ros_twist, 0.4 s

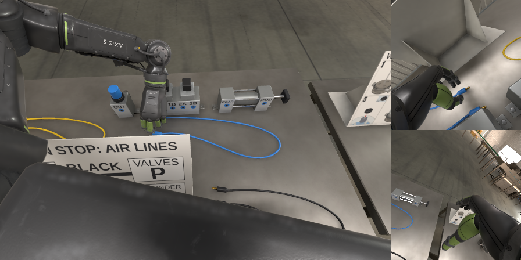R 364 -331 485, 0 0 -100, 100 0 0, 96, tips 15 -12 123, 21 106 124, 4 106 125, -13 107 122, -28 104 102. L 342 217 65, -1 8 -100, 99 11 0, 27, tips 15 -26 124, 24 -68 126, 7 -68 125, -10 -40 66, -21 -39 60. Base. Head 12 62. Camera 86 12 564, 46 10 -88, 21 -98 0

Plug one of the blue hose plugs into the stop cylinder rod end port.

right_twist: {linear: {x: 0.000, y: 0.000, z: 0.000}, angular: {x: 0.00, y: 0.00, z: 0.00}}
right_gripper: {position: 0.096}
right_thumb: {thumb_x: 0.000, thumb_y: 0.000, thumb_z: 0.000}
right_index: {index_x: 0.000, index_y: 0.000, index_z: 0.000}
right_middle: {middle_x: 0.000, middle_y: 0.000, middle_z: 0.000}
right_ring: {ring_x: 0.000, ring_y: 0.000, ring_z: 0.000}
right_little: {little_x: 0.000, little_y: 0.000, little_z: 0.000}
left_twist: {linear: {x: -0.023, y: -0.021, z: -0.075}, angular: {x: 0.00, y: 0.00, z: 0.02}}
left_gripper: {position: 0.026}
left_thumb: {thumb_x: 0.000, thumb_y: 0.000, thumb_z: 0.000}
left_index: {index_x: 0.000, index_y: 0.000, index_z: 0.000}
left_middle: {middle_x: 0.000, middle_y: 0.000, middle_z: 0.000}
left_ring: {ring_x: 0.000, ring_y: 0.000, ring_z: 0.000}
left_little: {little_x: 0.000, little_y: 0.000, little_z: 0.000}
cmd_vel: {linear: {x: 0.000, y: 0.000}, angular: {z: 0.000}}
head: {pan: 0.00, tilt: 0.00}
